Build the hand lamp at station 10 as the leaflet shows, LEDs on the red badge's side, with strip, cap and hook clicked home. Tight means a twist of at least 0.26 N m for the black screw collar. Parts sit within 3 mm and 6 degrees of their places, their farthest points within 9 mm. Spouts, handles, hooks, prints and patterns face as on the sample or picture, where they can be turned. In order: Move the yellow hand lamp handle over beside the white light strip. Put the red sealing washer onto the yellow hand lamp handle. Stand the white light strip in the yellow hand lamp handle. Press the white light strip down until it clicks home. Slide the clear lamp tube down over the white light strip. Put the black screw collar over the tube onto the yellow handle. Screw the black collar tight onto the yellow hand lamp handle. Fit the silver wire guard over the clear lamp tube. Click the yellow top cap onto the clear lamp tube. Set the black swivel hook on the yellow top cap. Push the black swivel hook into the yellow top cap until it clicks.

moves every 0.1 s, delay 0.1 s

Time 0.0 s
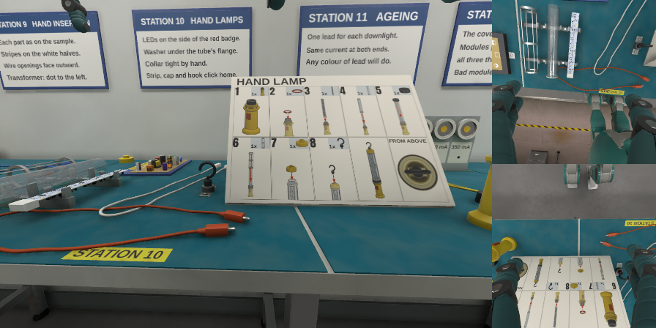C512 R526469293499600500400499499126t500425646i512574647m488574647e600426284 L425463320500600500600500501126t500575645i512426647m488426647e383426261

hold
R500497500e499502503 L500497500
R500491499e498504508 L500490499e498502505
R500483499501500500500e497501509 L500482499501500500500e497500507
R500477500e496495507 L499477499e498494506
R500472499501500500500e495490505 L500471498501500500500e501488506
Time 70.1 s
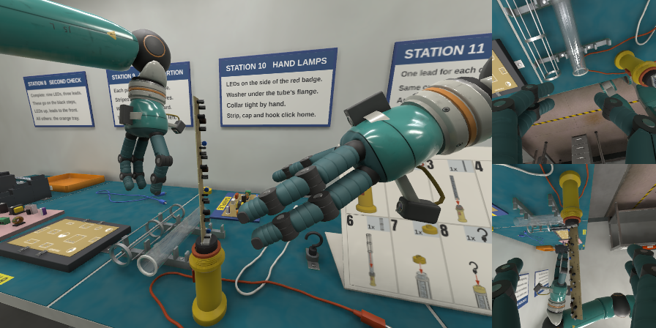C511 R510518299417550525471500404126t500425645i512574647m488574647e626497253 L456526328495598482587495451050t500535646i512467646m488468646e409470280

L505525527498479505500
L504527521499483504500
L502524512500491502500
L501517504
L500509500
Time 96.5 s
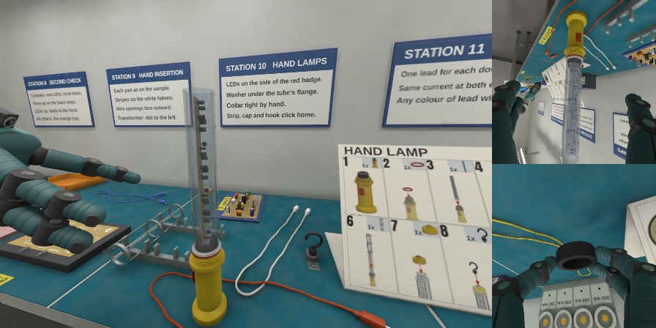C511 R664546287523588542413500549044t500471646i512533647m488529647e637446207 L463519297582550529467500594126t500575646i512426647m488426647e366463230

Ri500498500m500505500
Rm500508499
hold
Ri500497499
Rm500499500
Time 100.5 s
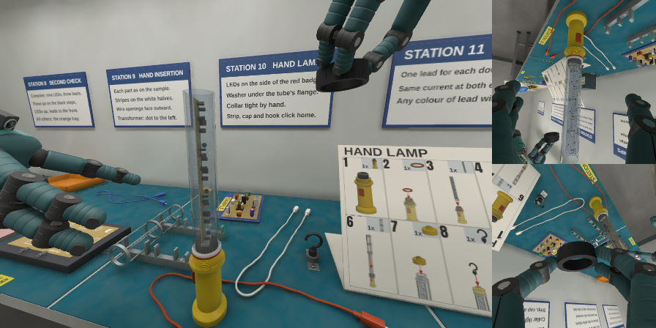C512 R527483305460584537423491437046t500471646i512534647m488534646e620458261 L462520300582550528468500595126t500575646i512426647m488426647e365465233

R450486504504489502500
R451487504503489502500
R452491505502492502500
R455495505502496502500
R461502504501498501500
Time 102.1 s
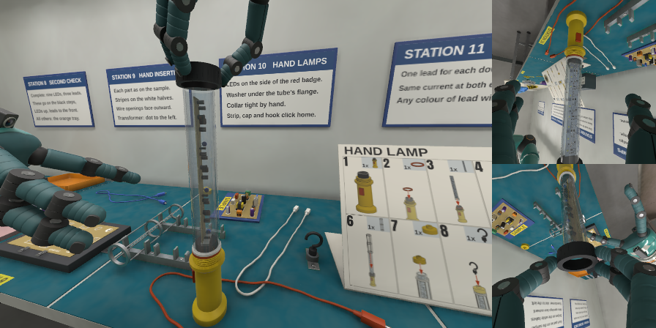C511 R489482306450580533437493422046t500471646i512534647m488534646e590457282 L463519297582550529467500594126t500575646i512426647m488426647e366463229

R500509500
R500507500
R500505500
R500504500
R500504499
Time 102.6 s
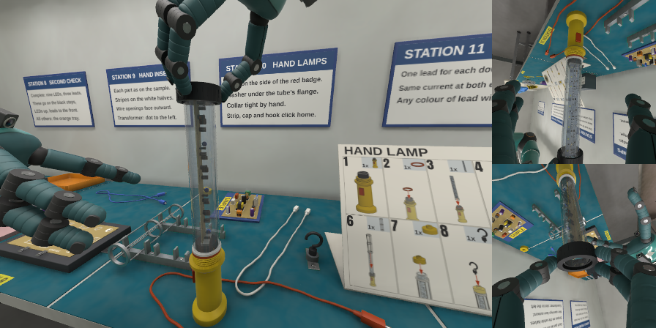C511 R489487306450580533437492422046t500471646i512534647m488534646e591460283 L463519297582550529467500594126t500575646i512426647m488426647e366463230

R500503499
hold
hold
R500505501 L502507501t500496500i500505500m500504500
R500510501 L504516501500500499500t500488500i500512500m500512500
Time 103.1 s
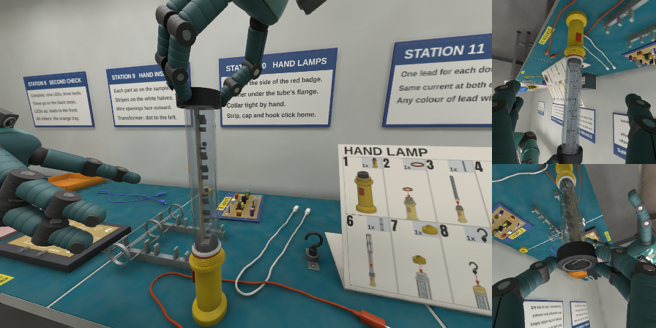C511 R489488306450580533437492422046t500471646i512534647m488534646e591461283 L463519297582550529467500594126t500575646i512426647m488426647e366463230

R500516501 L507527502501500498500t500489499
R500520500 L509535503501500498500t500491499i500510499m500510499
R500526499 L511543504501500498500t500493499i500510499m500510499
R500530500 L512547505501500498500t500494500i500511500m500511500
R500534500 L514546505501500498500t500494500i500511500m500512500
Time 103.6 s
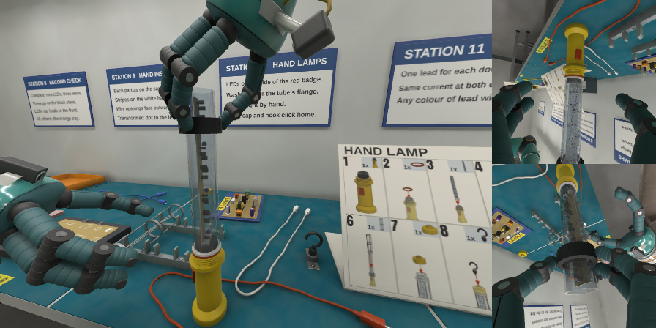C511 R489498306450580533437492422046t500471646i512534647m488534646e592466283 L467534299583547529467500594103t500561646i512442647m488442647e367476236

R500534500 L516542505501500498500t500493500i500512500m500513500
R500534500 L520533506t500493500i500511500m500511500
R500533500 L522523508500499499500t500492500i500505500m500505500
R500534499 L524515509t500492500i500504500m500503500
R500533499e501517498 L524510509t500491500
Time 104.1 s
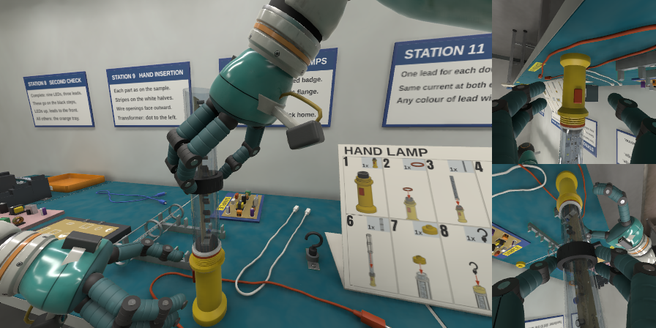C511 R489516306450580533437493422046t500471646i512534647m488534646e593477283 L477554302585544530467500594077t500551646i512457647m488458647e374495244

R500533500 L520506507t500499500i500504500m500504500
R500531500 L514504505t500492499i500511499m500510499
R500524500 L508502502t500497500i500501500m500501500
R500515500 Lt500490499i500505500m500505500
R500508500 Lt500501500i500495500m500495500
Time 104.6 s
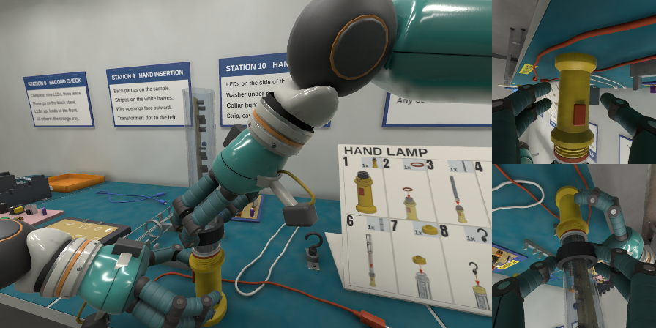C511 R489533306450580533437493422046t500471646i512534647m488534646e593487282 L486558306585544530467500594060t500541645i512464646m488464646e380498252

Lt500502500m500496500
hold
hold
R500502500m500499501 L499500501t500495500i500504500m500504500
R500505500501500501500 Li500505500m500505500
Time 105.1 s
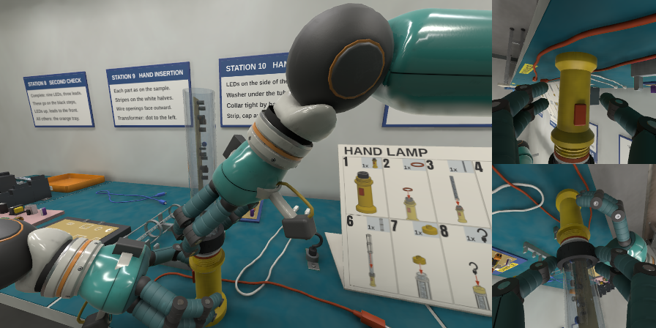C511 R489535306450580533437493422046t500471646i512534647m488534646e593488281 L486558305585544530467500594065t500542645i512460646m488460646e380498252

R501507500 Lt500495500
R501506500m500499500 Lt500495500i500505500m500505500
R500505500 Lt500495500i500505500m500505500
R500505500 Lt500495500i500505500m500505500
R500504500 Lt500495500i500505500m500505500
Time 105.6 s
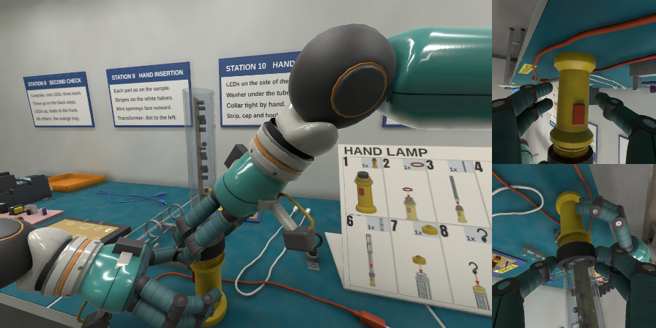C511 R489538306449580533437493422045t500471646i512534647m488534647e594491281 L486558306585544530467500594051t500534645i512466646m488466646e380498252

R500503500 Lt500495500i500505500m500505500
Lt500495500i500505500m500505500
Lt500495500i500505500m500505500
Lt500495500i500505500m500505500
Lt500498500i500505500m500505500
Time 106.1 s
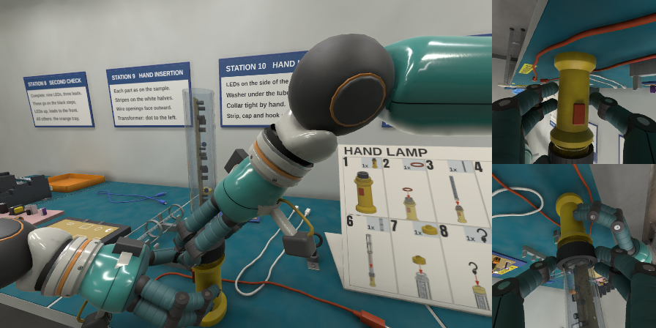C511 R489539306449580533437493422045t500471646i512533646m488533647e594491281 L486558306585544530467500594037t500527646i512474647m488473646e380498252

Lt500493498i500505499m500504499
Lt500480493i500514496m500514496
Lt500469486i500523492m500523492
Rm500499500 Lt500467484i500525490m500525490
Rm500498500 Lt500467484i500527490m500527490
hold
R500501500500502500500m500497499
R500501500500508500500m500496499
R499502499500515500500
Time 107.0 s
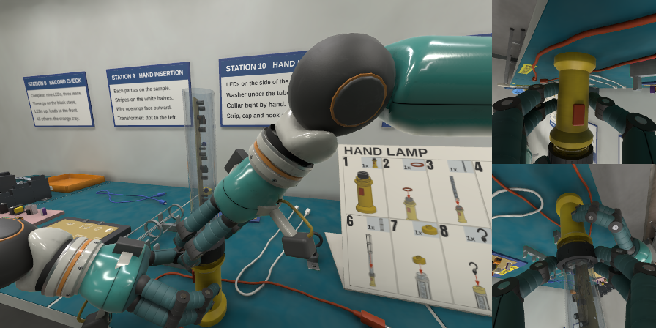C511 R489539306450580535435493424045t500471646i512533646m488533647e593492281 L486558306585544530467500594032t500524645i512475646m488475646e380498252

R498501498500524500500
R498501498500530500500
R498501498500528500500
R499500499500521500500
R499500500500512500500
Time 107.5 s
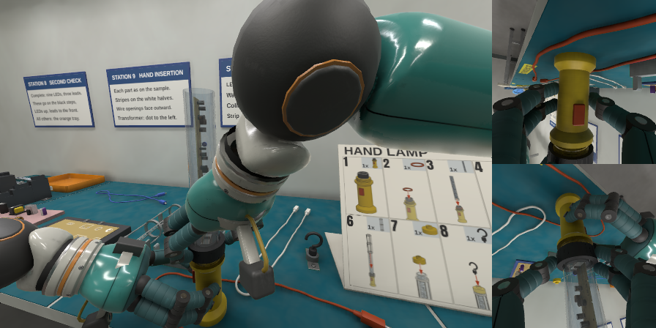C511 R489540305467580551411492455045t500471646i512533646m488533646e583498283 L486558306585544530467500594032t500524645i512475646m488475646e380498252

hold
hold
Rt500502500i500498500m500500501
R500500501500500499500t500501500i500499500m500500501
Rt500499500i500501500m500501500
R500500501500499500500t500497500i500502500m500502500
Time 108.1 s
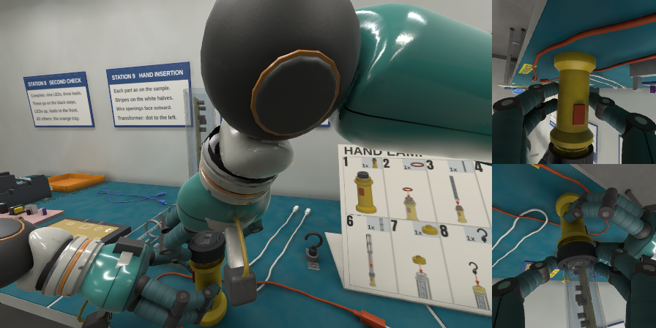C511 R489539305473580554407492464045t500471646i512534646m488533647e579499283 L486558306585544530467500594032t500524645i512475646m488475646e380498252

R501500501501493500500t500496500i500503500m500503499
R502500501501484500500t500495500i500504500m500504500
R502501502502473499500t500492500i500506500m500506500
R502501502502465498500
R502501502502463498500i500501500m500502500e528471496
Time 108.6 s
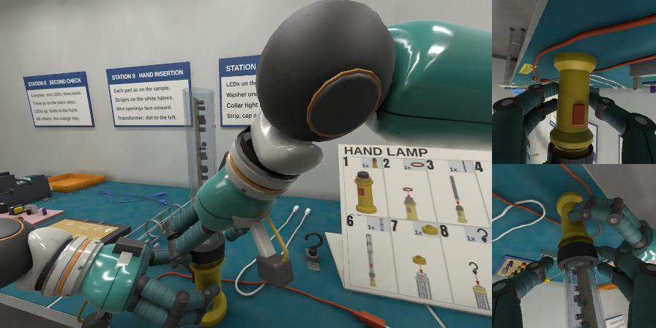C511 R489540306459579545422495438058t500464646i512540647m488539647e587496282 L486558306585544530467500594032t500524645i512475646m488475646e380498252

R502501502502462498500i500498500m500499500
R501501503501463498500
R500501504501465498500
R499500504502467498500
R499500503502466497500
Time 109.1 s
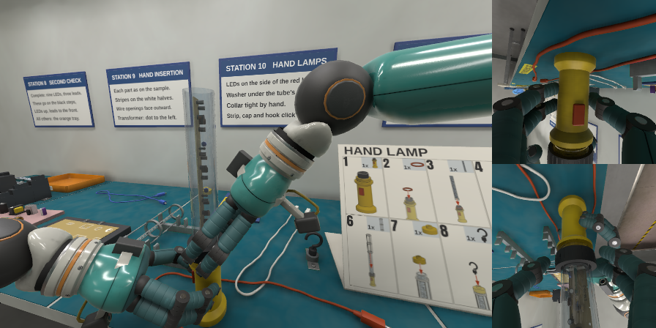C511 R489540307442580513478499403061t500461646i512539647m488539647e596482281 L486558306585544530467500594032t500524645i512475646m488475646e380498252

R498501502502465497500e484510506
R497500502501464497500e478524506
R498501502501463496500
R497501502502463496500
R497499501502469497500
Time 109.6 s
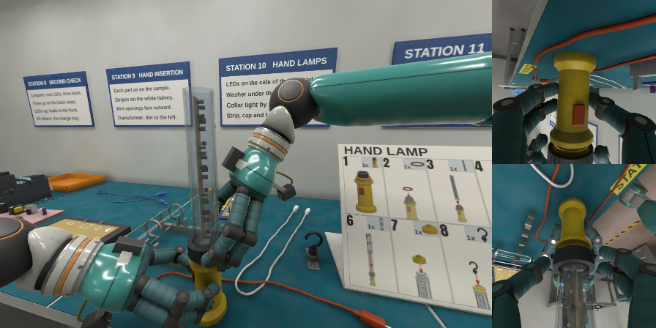C511 R489540308451584477543501410061t500461646i512539647m488539647e585488284 L486557306585544530467500594032t500524645i512475646m488475646e380498252

R498500500501478497500
R499500501501488498500
hold
hold
R500500500500500500500
hold
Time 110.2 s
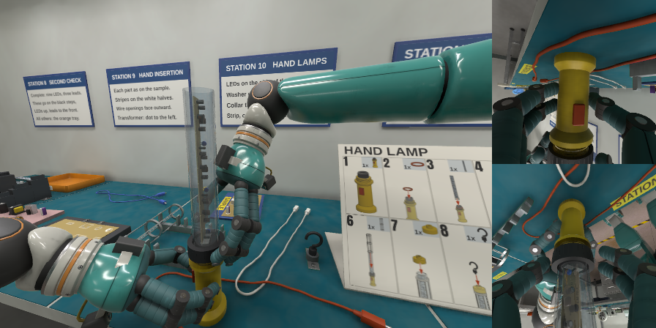C511 R488540307462586466566500425061t500461646i512539647m488539647e574488287 L486557306585544530467500594032t500524645i512475646m488475646e380498252

Rt500504500i500497500m500497500
Rt500505500i500495500m500495500
Rt500505500i500495500m500495500
Rt500505500i500495500m500495500
Rt500501500i500495500m500495500
Ri500495500m500495500
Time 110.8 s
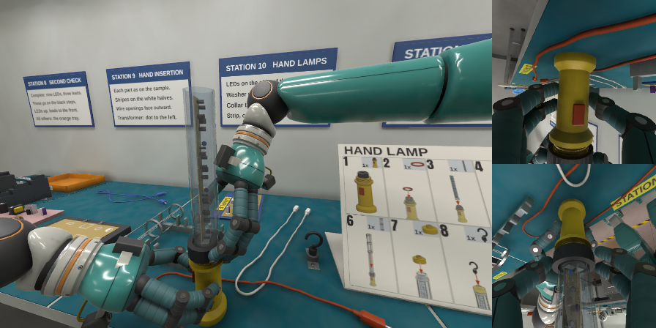C511 R488540307461586466566500425050t500466646i512533647m488533647e574487287 L486557306585544530467500594032t500524645i512475646m488475646e380498252

R500500500i500495500m500499500
R500500500500506500500i500495500
R500500499500515500500i500499500m500499500
R501500498500525500500t500508498i500496499m500494499
R501500497500533500500t500515497i500491498m500489498 L500500500
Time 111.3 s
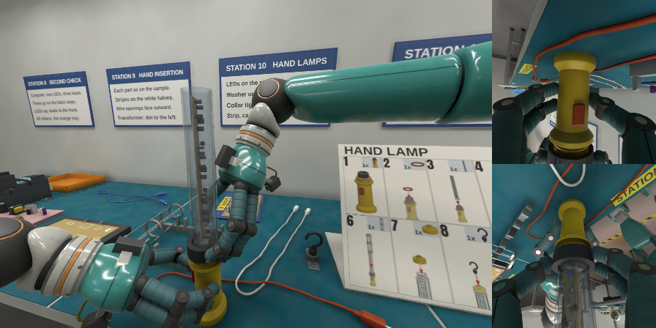C511 R488540307457586472554500416048t500465646i512529647m488532647e577488287 L486557306585544530467500594032t500524645i512475646m488475646e380498252

R501500496500537500500t500519495i500487497m500485497e527490493
R501500496500538500500
R500500496500538500500t500518495i500486496m500484496
R500500496499537500500e508504497
R499500496499537500500e501523497
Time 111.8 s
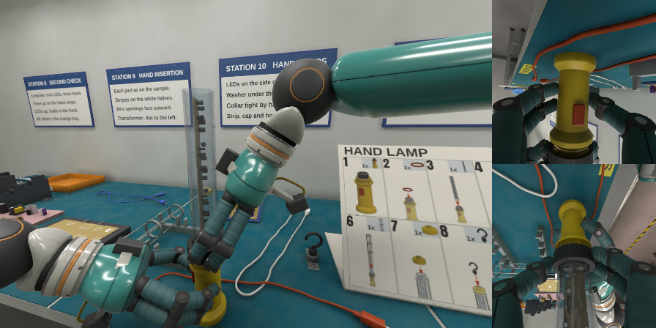C511 R488541306450586507488501401045t500467645i512528646m488531647e590484283 L486558306585544530467500594032t500524645i512475646m488475646e380498252

R499500498500538500500e493525498 Lt500468485i500527489m500527489
R499499498500535500500
R499499499500528500500
R499500499500518501500
R500499500500509500500
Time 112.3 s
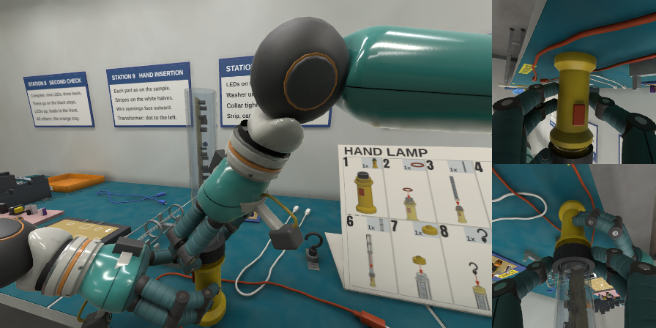C511 R488541305461586534435500424045t500467645i512528646m488530646e586492283 L486558306585544530467500594032t500524645i512476646m488475646e380498252

hold
hold
Rt500516496i500489498m500487497
R500499500500499500500t500507499i500495499m500495499
Rt500499500i500501500m500501500
R501499500t500498500i500502500m500502500
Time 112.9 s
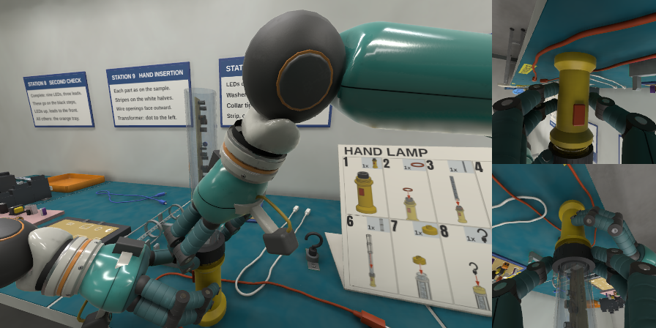C511 R488541305463586535432500427045t500467645i512529646m488531647e584493283 L486558306585544530467500594032t500524645i512476646m488475646e380498252

R501499500500494500500t500497500i500503500m500503500
R501500501500486500500t500496500i500503500m500503500
R502501502500477500500t500495500i500507500m500505500
R502501502500469500500t500497500
R501500502500464500500e509486500
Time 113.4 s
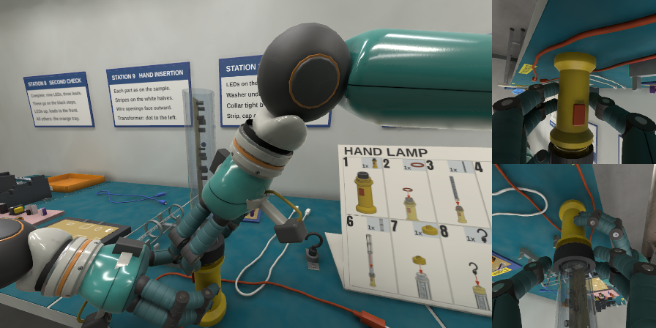C511 R488541306457586527448500415055t500462646i512533646m488535647e588491283 L486558306585544530467500594032t500524645i512476646m488475646e380498252

R500500503500462500500
R500500505500461500500
R499500504500460500500i500501500
R499500503500460500500
R498500502500462501500
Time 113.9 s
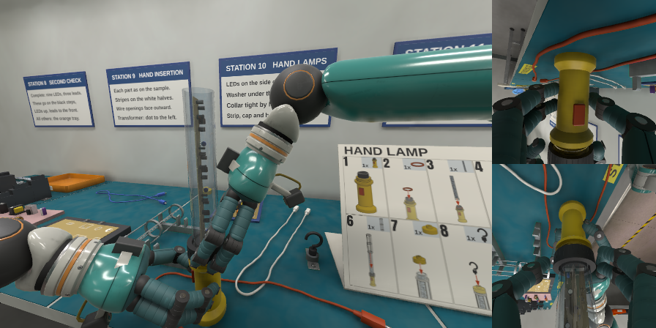C511 R488541307450586492516500401059t500461646i512538646m488538647e587488284 L486557306585544530467500594032t500524645i512476646m488476646e380498252

R498500502500466501500
R499499502501474500500
R499500501501483500500
R500500500500491500500
R500500500
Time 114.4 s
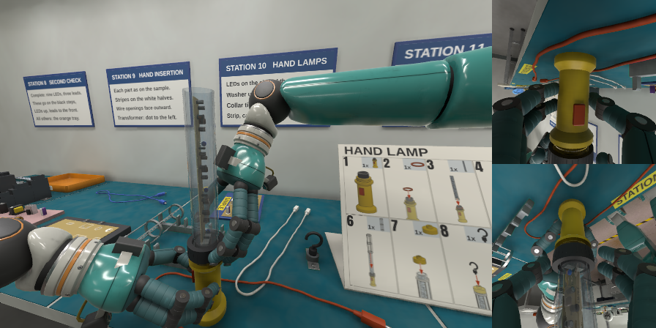C511 R488540307461586467565500424060t500461646i512538646m488538647e574490287 L486557306585544530467500594032t500524645i512476646m488476646e380498252

hold
hold
Rt500505500i500495500m500495500
R500500500501501500500
Rt500505500i500495500m500495500
R500500500500500500500t500505500i500495500m500495500
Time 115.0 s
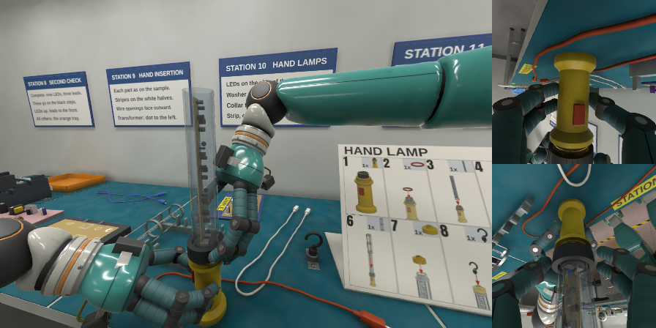C511 R488540307462586466566500425054t500464646i512535646m488535647e573489287 L486557306585544530467500594032t500524645i512476646m488475646e380498252

Rt500500499i500495500m500495500
R500500500500501500500t500499500i500495500m500495500
R500500499500507500500i500495500m500500499
R501500499500515500500t500506499i500498499m500498499
R501500498500525500500t500513498i500494499m500493499e525497495
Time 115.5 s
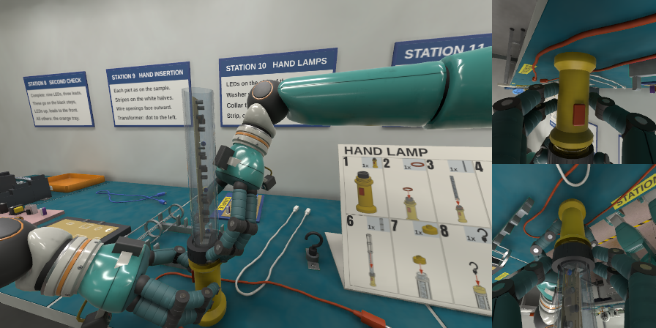C511 R488540307460586468563500422049t500464646i512530647m488531647e575490287 L486557306585544530467500594032t500524645i512476646m488476646e380498252

R501501497500533500500t500519495i500490497m500487497
R501500496500538500500t500518495i500488497m500485497
R501500496499540500500t500518495i500487497m500484496
R500500496499540500500e515498495
R499500496500539500500e507515494
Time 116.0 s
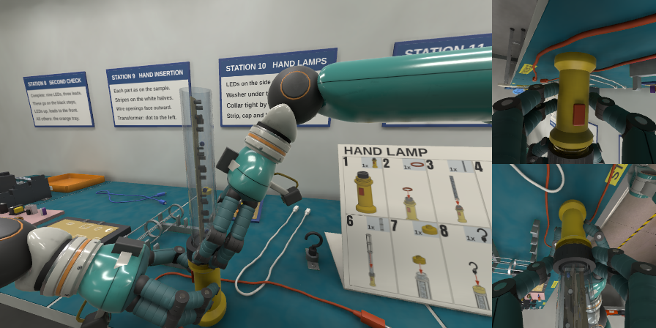C511 R488541307449586497507500400045t500468645i512529646m488531646e588487283 L486557306585544530467500594032t500524645i512476646m488476646e380498252

R499500496500539500500e499524495
R499500498499539501500e491518499
R499500499500533501500
R499499499500525500500
R499499500500515500500
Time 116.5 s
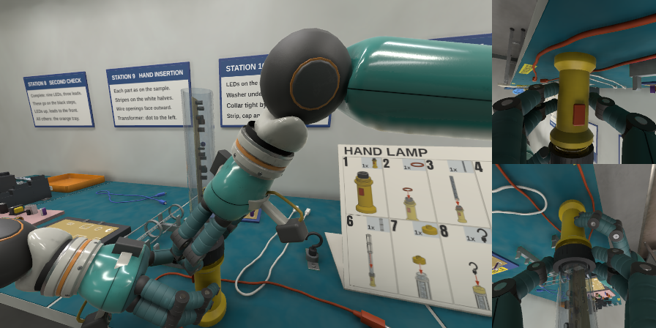C511 R488541306458586530442500419045t500468645i512529646m488531646e587495282 L486558306585544530467500594032t500524645i512476646m488476646e380498252

R499499500500507500500
hold
hold
R501500500500499500500t500512497i500491498m500489498
Rt500504500i500497500m500497500
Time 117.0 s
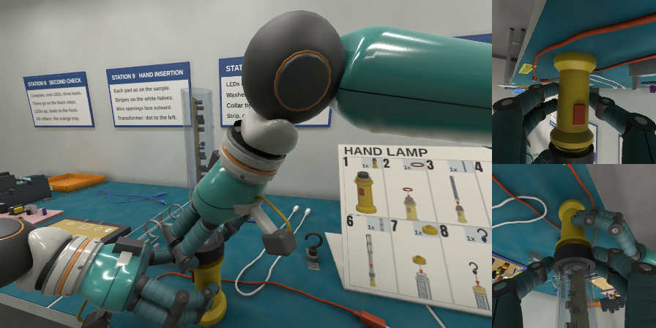C511 R488541306463586535431500428045t500468645i512529646m488531646e584496283 L486557306585544530467500594032t500524645i512476646m488476646e380498252

Rt500499500i500501500m500501500
R500499500500499500500t500498500i500502500m500502500
R500500501500494500500t500497500i500503500m500503500
R501500502500486500500t500496500i500505500m500504500
R502500502500477500500t500495500i500507500m500505500
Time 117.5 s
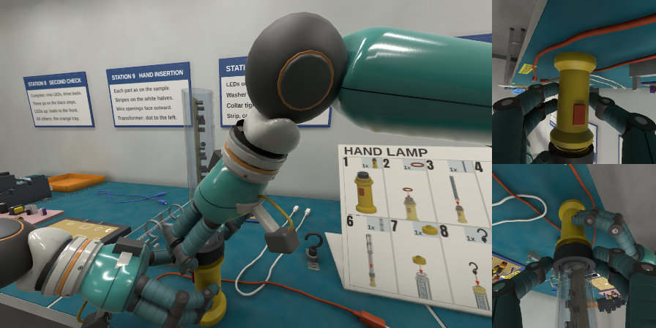C511 R488541306461586534435500424050t500465645i512532646m488533647e585496283 L486558306585544530467500594032t500524645i512476646m488476646e380498252

R501500502500469500500t500497500
R501501502499464500500t500498500e508486501
R501501503500461500500
R500500504500460500500
R499499503500460500500
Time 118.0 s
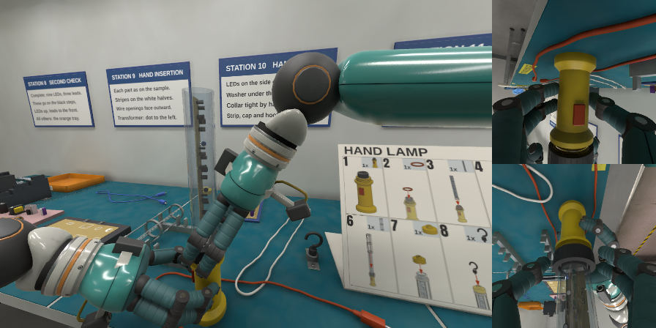C511 R488541307450586507487500401060t500461645i512538646m488538647e590490282 L486557306585544530467500594032t500524645i512476646m488476646e380498252

R499499503500460500500
R499500503500462500500
R498500502501467501500
R498500501501475501500
R499500501500483500500
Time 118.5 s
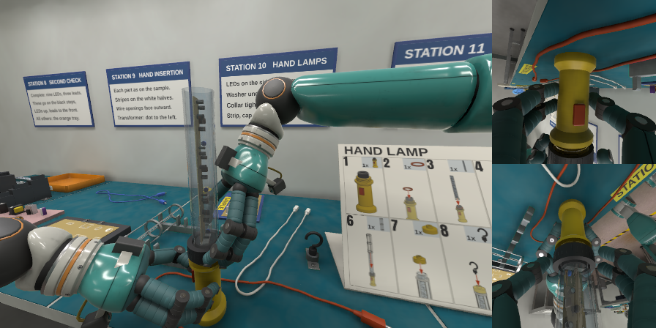C511 R488540307456586474549499413060t500461645i512538646m488538647e578491286 L486557306585544530467500594032t500524645i512476646m488476646e380498252

R499500500500491500500
R500500500
hold
hold
hold
Rt500502500i500498500m500498500
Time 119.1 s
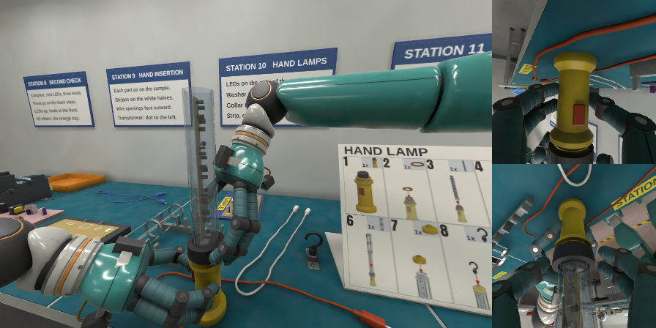C511 R487540308462586466567500426060t500461645i512538646m488538647e573491287 L486557306585544530467500594032t500524645i512476646m488476646e380498252

R500500500500501499500t500505500i500495500m500495500
hold
R500500500500500500500t500505500i500495500m500495500
Rt500505500i500495500m500495500
R500500500500501500500t500501500i500495500m500495500
R500500499500507500500t500499500i500495500m500499500
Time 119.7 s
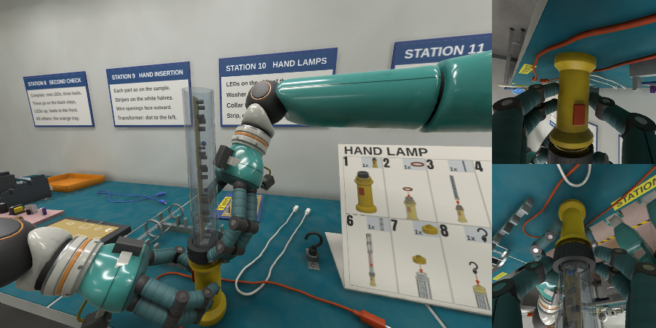C511 R488540308462586466566500425049t500466646i512532646m488533647e573491287 L486557306585544530467500594032t500524645i512476646m488476646e380498252

R501500498500515500500t500501500i500501500
R502500498500525500500t500508499i500497500m500495499e526499494
R502500497501533500500t500516497i500492499m500489498
R501500496500538500500t500520495i500487497m500485497
R501501496499539500500t500518495
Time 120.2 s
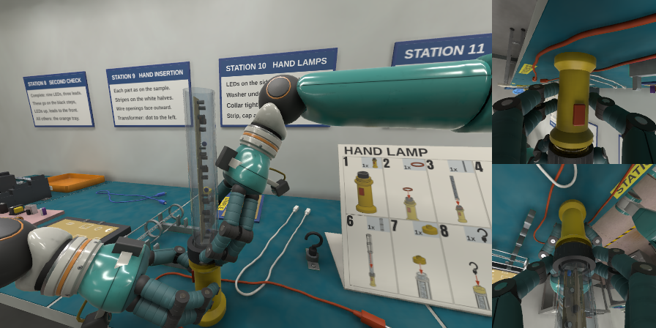C511 R488541307453586482536500407046t500467646i512530647m488532647e583491284 L486557306585544530467500594032t500524645i512476646m488476646e380498252

R500501496500539500500t500519495i500486497m500484497e515500495
R500500496500540500500e507517494
R500500496499540501500e498526494
R499500497499539501500i500487497m500485496e490520498
R499500498500533500500
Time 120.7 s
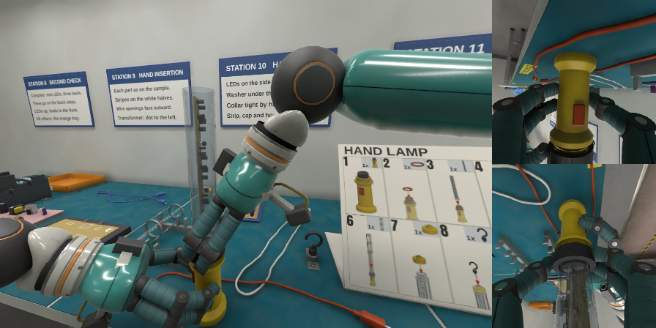C511 R488541306452586518464500407045t500468646i512529646m488531647e589496281 L486557306585544530467500594032t500524645i512476646m488475646e380498252

R499500499500524500500 Lt500469486m500527489
R499499500500515500500
hold
hold
Rt500518495
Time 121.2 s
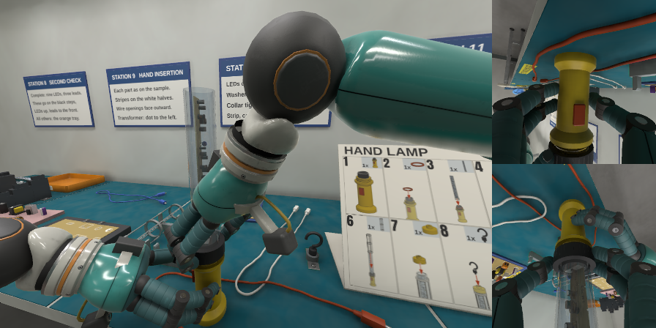C511 R488541306463586535431500427045t500468646i512529646m488531647e584500282 L486557306585544530467500594032t500524645i512476646m488476646e380498252

Rt500509498i500494499m500493499
Rt500499500i500501500m500501500
Rt500498500i500502500m500502500
R501500500500499500500t500497500i500503500m500502500
R501500500500493500500t500497500i500503500m500503500
R501500500500486500500t500495500i500507500m500506500
R501500502500477500500i500506500m500505500
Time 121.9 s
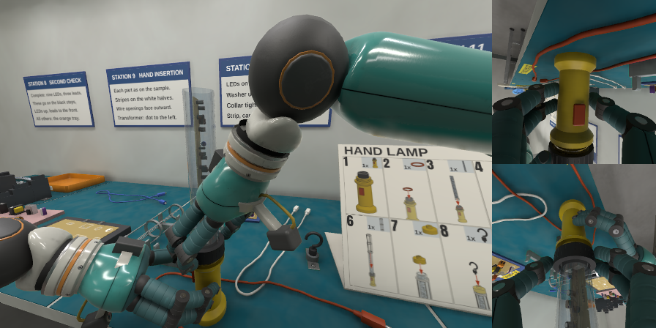C511 R488541306460586532437500422052t500464646i512533647m488534647e585499282 L486557306585544530467500594032t500524645i512476646m488476646e380498252

R501501503500469500500i500504500
R501500503500464500500m500501500e509485501
R501500503500461500500
R501500504500460500500
R499500503500458500500
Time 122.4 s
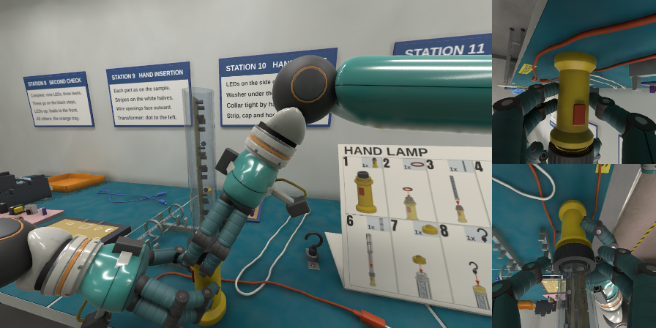C511 R488541307449586503494500400060t500461646i512538647m488538647e590493282 L486557306585544530467500594032t500524645i512476646m488476646e380498252

R498500503500459500500
R498500503500462500500
R499500502501467500500
R499500501501475501500
R499500501500484500500
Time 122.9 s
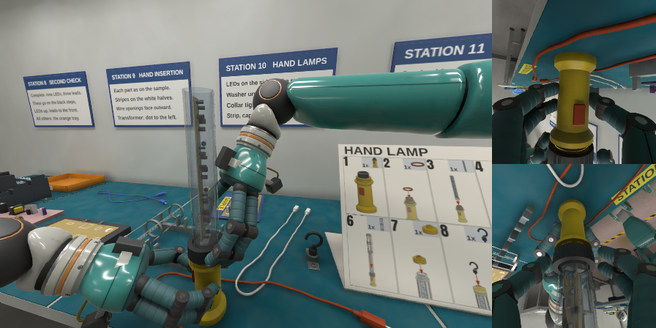C511 R488541308459586470558500419060t500461646i512538647m488538647e577493285 L486557306585544530467500594032t500524645i512476646m488476646e380498252

R500500501500492500500
hold
R500500500
hold
Rt500505500i500495500m500495500
R500500500500501500500
